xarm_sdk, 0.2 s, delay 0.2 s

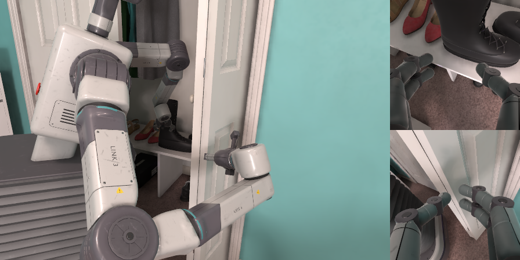R 473 -178 747, 5 90 -44, 96 -16 -22, 10, tips 0 -14 146, 12 13 147, -12 13 147. L 532 610 553, 24 70 -68, 91 -40 -9, 61, tips 0 39 145, 12 -39 147, -12 -38 146. Camera 88 -883 1153, 37 86 -36, 92 -38 5
right.set_servo_cartesian([473.0, -178.1, 746.6, -153.4, -60.6, 56.9])
right.set_gripper_position(70)
right.move_thumb(0.0, -14.3, 145.6)
right.move_index(11.5, 13.3, 146.9)
right.move_middle(-11.5, 13.3, 146.9)
left.set_servo_cartesian([531.6, 610.3, 552.6, -172.7, -47.1, 61.0])
left.set_gripper_position(408)
left.move_thumb(0.0, 39.1, 145.4)
left.move_index(11.5, -38.7, 146.8)
left.move_middle(-11.5, -38.3, 146.3)

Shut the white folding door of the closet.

right.set_servo_cartesian([473.0, -178.0, 746.5, -153.3, -60.6, 56.8])
right.set_gripper_position(75)
right.move_thumb(0.0, -14.9, 145.6)
right.move_index(11.5, 13.0, 147.1)
right.move_middle(-11.5, 13.0, 147.1)
left.set_servo_cartesian([518.6, 573.1, 456.7, -175.4, -49.1, 55.3])
left.move_thumb(0.0, 39.1, 145.1)
left.move_index(11.5, -38.6, 146.9)
left.move_middle(-11.5, -38.0, 146.3)
